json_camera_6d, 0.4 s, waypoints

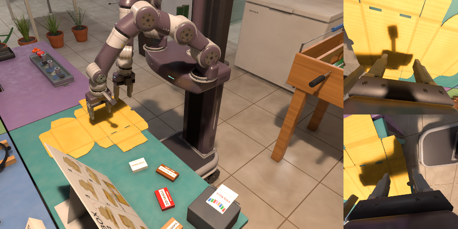R -239 -91 1273, -15 84 53, 78 -23 58, 60. L -316 -10 1150, -15 66 74, -78 38 -50, 70. Base. Camera 765, 2 -79 -61
{"right": {"position": [-0.239, -0.091, 1.273], "rotation": [-0.604, -0.501, 0.621, 0.783, -0.226, 0.579], "gripper": 0.060}, "left": {"position": [-0.316, -0.010, 1.150], "rotation": [0.610, 0.649, -0.455, -0.779, 0.383, -0.497], "gripper": 0.070}, "base": [0.000, 0.000, 0.000]}

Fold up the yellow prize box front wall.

{"right": {"position": [-0.239, -0.090, 1.275], "rotation": [-0.609, -0.494, 0.621, 0.779, -0.225, 0.585], "gripper": 0.060}, "left": {"position": [-0.316, -0.008, 1.151], "rotation": [0.606, 0.652, -0.456, -0.780, 0.378, -0.498], "gripper": 0.070}, "base": [0.000, 0.000, 0.000]}
